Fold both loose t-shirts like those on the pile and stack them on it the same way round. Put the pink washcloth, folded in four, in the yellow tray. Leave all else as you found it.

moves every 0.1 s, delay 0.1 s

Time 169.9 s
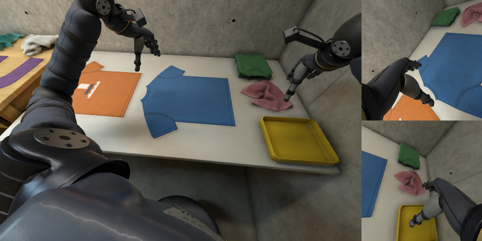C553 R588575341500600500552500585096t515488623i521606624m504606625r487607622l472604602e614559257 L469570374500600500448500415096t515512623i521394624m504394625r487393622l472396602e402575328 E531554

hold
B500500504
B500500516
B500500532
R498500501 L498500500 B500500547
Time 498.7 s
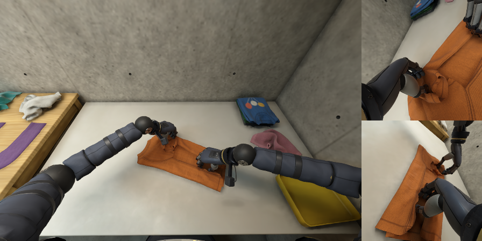C548 R527656317499600501414498551026t515527624i521567625m504567625r488568622l473570609e618590272 L486654358501600501424502435026t515474624i521433625m504433625r487432622l472430609e407605291 E500549

R491500492500514500500 L513500510500515500500
R490500493500515500500 L513500509500515500500
R490501493500515500500 L513500509500514500500
R489501493500514500500 L513500508500513500500
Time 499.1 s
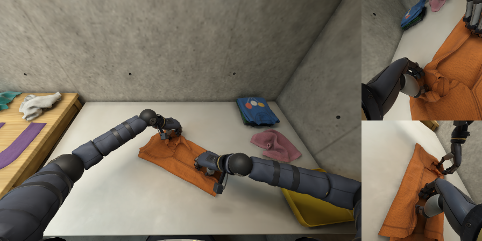C548 R522656313499600501427498568026t515526624i521567625m504567625r488568622l473570609e615597268 L492654362501600501412502453026t515474624i521433625m504433625r487432622l472430609e414602297 E500549

R489500494500513500500t500501500 L513500507500513500500
R490500495500513500500 L513500506500513500500
R490500496500513500500 L513500505500513500500
R489500496500512500500 L513499504501512500500
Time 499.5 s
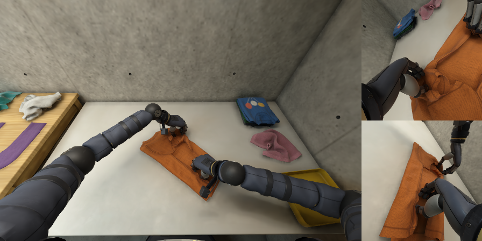C548 R518656311499600501442498581025t515527624i521567625m504567625r488568622l473570609e609605266 L498654365501600500404501471026t515474624i521433625m504433625r487432622l472430609e422600302 E500549

R489500497501511499500 L512499504500512500500
R490501497501511499500 L511500503500511500500
R491501498500510500500t500499500i501501501e484512500 L511500503500510500500
R491500498500509500500e485510501 L510500502500509500500
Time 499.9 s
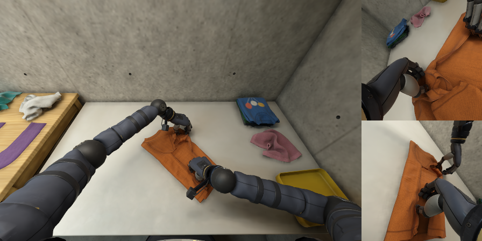C548 R514656310499600502457498590025t515527624i521567625m504567625r488568622l473570609e602612265 L503654367502600500401502488026t515474624i521433625m504433625r487432622l472430609e431598306 E500549

R491500499500509500500 L510500502500509500500
R491501499500509500500 L509500501500508500500
R493500500500508500500i500501500 L508500500500508500500
R494500499500506500500 L506500500500507500500
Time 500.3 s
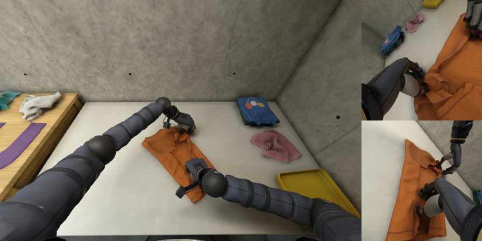C548 R510656310499600502469498595026t515526624i522567626m504567625r488568622l473570609e596617264 L507655367502600500400502501026t515474624i521433625m504433625r487432622l472430609e438595308 E500549

R494500500500505500500 L505500500500505500500
R496500500i499501499 L504499500500503500500
hold
hold
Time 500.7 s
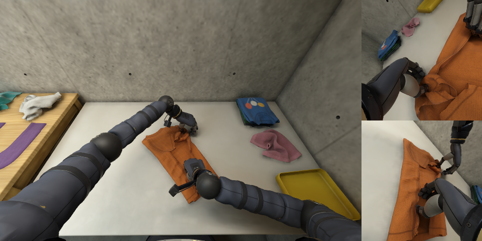C548 R508656310499600502475498597026t515526624i521567625m504567625r488568622l473570609e593619264 L509654367502600500400502508026t515474624i521433625m504433625r487432622l472430609e441594309 E500549

L500500500
Ri500500501
L500499500t500504500i500496500m500496500r500496500l500496500
L500492501502502500500
L499485502503505500500
L499483502503506499500
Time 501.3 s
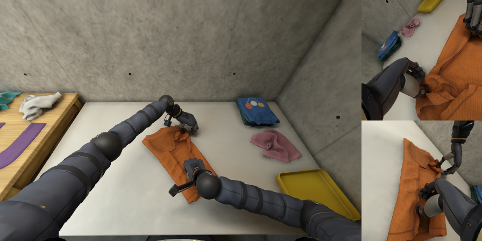C548 R508656309499600502475498597026t515526624i521567626m504567625r488568622l473570609e593619264 L509652368502600501401502511033t515477624i521429625m504429625r487429622l472427609e440593309 E500549

L499485502503507499500
L499487502504507500500
Ri501500499 L498489502504508500500
L497491502504509499500e498492504
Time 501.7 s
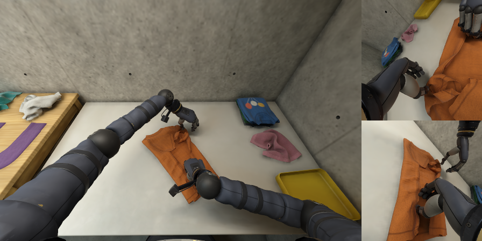C548 R508656310499600502475498597026t515526624i521567626m504567625r488568622l473570609e593619264 L509646369503600507402501521034t515478624i521429625m504429625r487428622l472426609e439591311 E500549

L496492503503509499500
L495493503503509499500
Ri499500501 L495495503503509499500
L497497502502506499500
